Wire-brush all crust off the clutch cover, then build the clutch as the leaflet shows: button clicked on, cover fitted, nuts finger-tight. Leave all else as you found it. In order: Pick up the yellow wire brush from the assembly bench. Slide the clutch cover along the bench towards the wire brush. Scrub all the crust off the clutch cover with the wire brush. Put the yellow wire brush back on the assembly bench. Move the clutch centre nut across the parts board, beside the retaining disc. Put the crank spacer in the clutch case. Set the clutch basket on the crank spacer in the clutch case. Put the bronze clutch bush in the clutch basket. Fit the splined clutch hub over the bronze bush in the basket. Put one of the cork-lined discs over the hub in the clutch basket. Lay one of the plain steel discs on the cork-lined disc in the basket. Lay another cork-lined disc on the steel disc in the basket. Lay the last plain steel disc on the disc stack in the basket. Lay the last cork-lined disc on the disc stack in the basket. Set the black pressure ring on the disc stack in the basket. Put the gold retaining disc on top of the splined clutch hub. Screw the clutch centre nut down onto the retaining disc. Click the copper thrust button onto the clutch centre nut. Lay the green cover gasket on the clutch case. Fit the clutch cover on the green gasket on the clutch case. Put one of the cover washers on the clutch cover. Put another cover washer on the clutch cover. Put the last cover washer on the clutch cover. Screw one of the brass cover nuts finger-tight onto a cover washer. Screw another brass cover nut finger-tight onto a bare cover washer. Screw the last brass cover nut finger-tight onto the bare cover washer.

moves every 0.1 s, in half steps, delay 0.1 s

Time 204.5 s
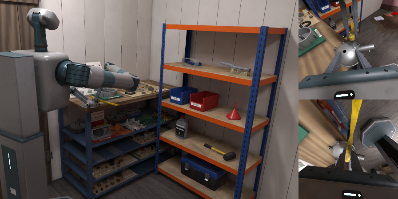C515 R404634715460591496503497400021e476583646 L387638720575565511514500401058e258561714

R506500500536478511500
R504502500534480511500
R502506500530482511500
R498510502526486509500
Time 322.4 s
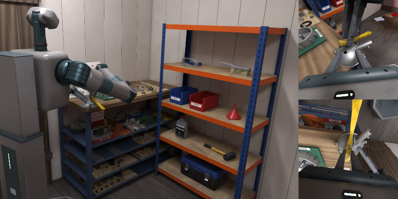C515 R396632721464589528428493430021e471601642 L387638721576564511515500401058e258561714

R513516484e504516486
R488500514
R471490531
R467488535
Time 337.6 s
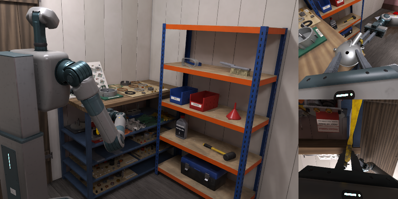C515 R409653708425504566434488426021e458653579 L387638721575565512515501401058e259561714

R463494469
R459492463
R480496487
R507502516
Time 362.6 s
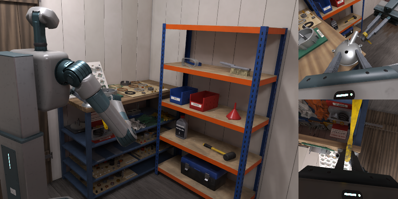C515 R412643702445543572423508436021e475643578 L387639722575565514515504401058e258562714

R504506496516502497500
R506510494530502495500
R510512492544504491500
R510514490552506490500
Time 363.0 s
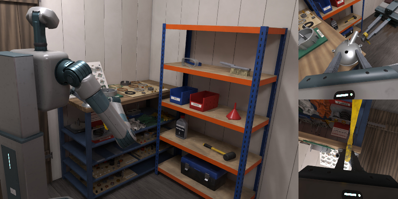C515 R412644702446537575423515438021e474645574 L387639722575565514515504401058e258562714

R510516488556508488500
R512516486556510488500
R512516486554512488500
R516518487552516486500e560458500
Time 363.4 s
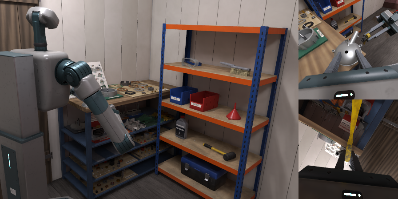C515 R414647700451513586423540450021e473646562 L387639722575565514515504401059e258562714

R518518487552518486500e548468516
R519516485553520484500
R514512486553520484500
R508506496553524484500
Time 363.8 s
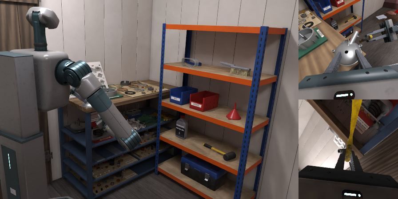C515 R417650697461487591424560475021e481641562 L387639722575565514515504401058e258562714

R504504506552526486500
R501500516550530486500
R501500524546532488500
R499498528544536487500
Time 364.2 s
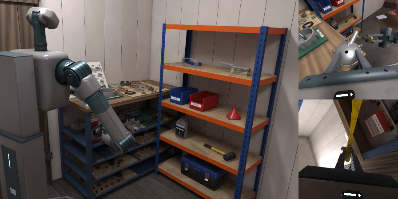C515 R418652698472460587429570509021e471648568 L387639722575565514515504401058e258562714

R499498528544538489500
R499498526542540489500
R499500524540540491500e401514599
R501500524538542493500e400502609
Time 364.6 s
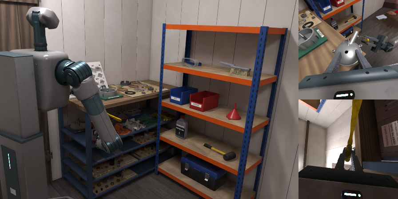C515 R418651703487438577441567544021e452655580 L387639722575565514515504401058e258562714

R501500524536542493500
R501500518528534497500
R500498512520524499500
hold
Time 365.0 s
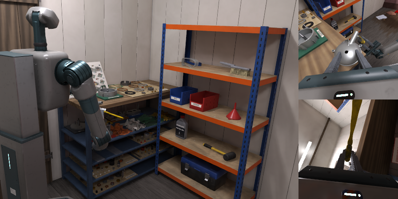C515 R417652707501422562458556571021e434654599 L387639722575564514515504401058e258562714

R502498502504506500500
hold
hold
hold
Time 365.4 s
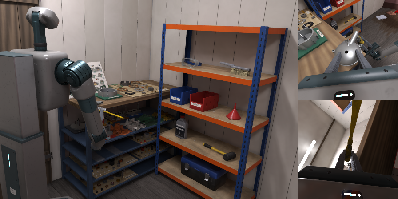C515 R417652708505419559463553576021e429653604 L387639722575565514515504401058e258562714

R498494508504498498500
R495488516508494496500
R495478522512494496500
R497474524510494496500e492472560
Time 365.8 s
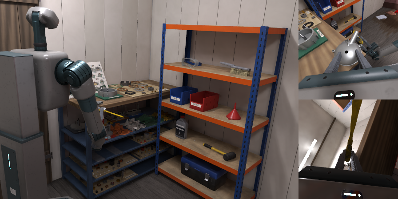C515 R416650709503417556462551577021e428651607 L387639722575565514515504401058e258562714

R497476520508496498500e499478542
R498482512e505490518
R482486499e502504494
R470484493e501508482
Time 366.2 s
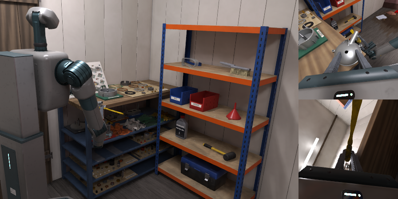C515 R416647712501415553460548578021e427648615 L387639722575565514515504401058e258562714

R488490498
R520500509
R548504516
R551506518
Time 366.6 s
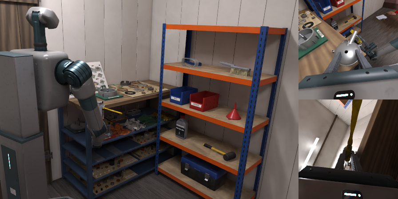C515 R415647712500415552460548578021e427648614 L387639722575564514515504401059e258562714

R520500507
R482492495
R456488487
R454486485
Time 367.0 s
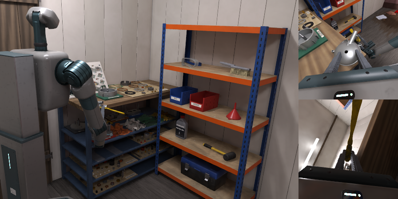C515 R417647713501415553460548578021e427646617 L387639722575564514515504401059e258562714

R486490496
R522498507
R548502516
R552504516
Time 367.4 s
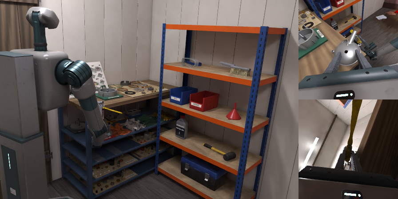C515 R415646713500415553460548578021e428648614 L387639722575564514515504401058e258562714

R522498507
R482492493
R454488487
R452488484
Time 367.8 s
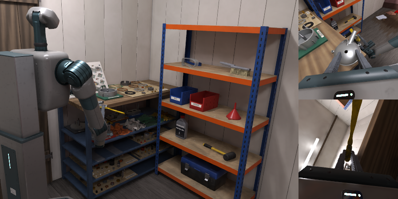C515 R417647713501415552461548578021e428646617 L387639722575564514515504401059e258562714

R482492495
R520500507
R546506515
R551508518
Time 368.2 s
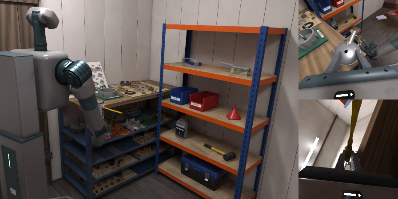C515 R415646712500415552460548578021e428648614 L387639722575564514515504401059e258562714

R520502509
R482494495
R454490485
R453488482
